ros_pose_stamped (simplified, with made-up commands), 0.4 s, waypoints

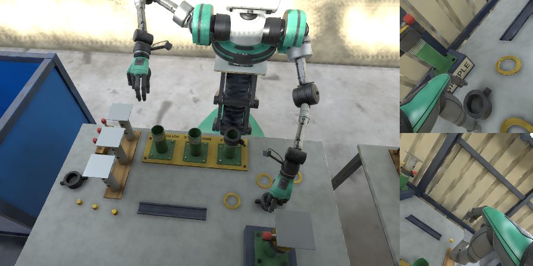R 494 -371 390, 47 5 -88, 88 9 48, 79, tips 15 0 124, 24 93 125, 6 94 126, -10 40 66, -21 39 59. L 714 179 73, 0 0 -100, -95 31 0, 94, tips 15 9 124, 23 -99 126, 6 -102 125, -10 -40 66, -21 -39 59. Base. Camera 1138 -53 1074, -58 -9 -81, -14 99 -1
right_pose: {position: {x: 0.4942, y: -0.3713, z: 0.3901}, orientation: {x: 0.650, y: 0.720, z: 0.182, w: 0.164}}
right_gripper: {position: 0.0785}
right_thumb: {thumb_x: 0.0148, thumb_y: 0.0002, thumb_z: 0.1244}
right_index: {index_x: 0.0238, index_y: 0.0933, index_z: 0.1253}
right_middle: {middle_x: 0.0058, middle_y: 0.0941, middle_z: 0.1256}
right_ring: {ring_x: -0.0101, ring_y: 0.0401, ring_z: 0.0660}
right_little: {little_x: -0.0210, little_y: 0.0395, little_z: 0.0595}
left_pose: {position: {x: 0.7142, y: 0.1792, z: 0.0734}, orientation: {x: -0.586, y: 0.810, z: -0.001, w: 0.001}}
left_gripper: {position: 0.0944}
left_thumb: {thumb_x: 0.0152, thumb_y: 0.0088, thumb_z: 0.1241}
left_index: {index_x: 0.0232, index_y: -0.0988, index_z: 0.1265}
left_middle: {middle_x: 0.0063, middle_y: -0.1024, middle_z: 0.1251}
left_ring: {ring_x: -0.0101, ring_y: -0.0399, ring_z: 0.0658}
left_little: {little_x: -0.0212, little_y: -0.0388, little_z: 0.0594}
base: {forward: 0.0000, left: 0.0000, turn_left: 0.000}

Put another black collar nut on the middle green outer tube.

right_pose: {position: {x: 0.4942, y: -0.3712, z: 0.3901}, orientation: {x: 0.650, y: 0.720, z: 0.182, w: 0.164}}
right_gripper: {position: 0.0780}
right_thumb: {thumb_x: 0.0148, thumb_y: 0.0004, thumb_z: 0.1244}
right_index: {index_x: 0.0232, index_y: 0.0928, index_z: 0.1253}
right_middle: {middle_x: 0.0058, middle_y: 0.0942, middle_z: 0.1256}
right_ring: {ring_x: -0.0101, ring_y: 0.0400, ring_z: 0.0660}
right_little: {little_x: -0.0215, little_y: 0.0396, little_z: 0.0588}
left_pose: {position: {x: 0.7151, y: 0.1786, z: 0.0292}, orientation: {x: -0.588, y: 0.809, z: 0.000, w: 0.001}}
left_gripper: {position: 0.0945}
left_thumb: {thumb_x: 0.0152, thumb_y: 0.0079, thumb_z: 0.1241}
left_index: {index_x: 0.0235, index_y: -0.1024, index_z: 0.1249}
left_middle: {middle_x: 0.0063, middle_y: -0.1025, middle_z: 0.1250}
left_ring: {ring_x: -0.0102, ring_y: -0.0403, ring_z: 0.0660}
left_little: {little_x: -0.0215, little_y: -0.0395, little_z: 0.0591}
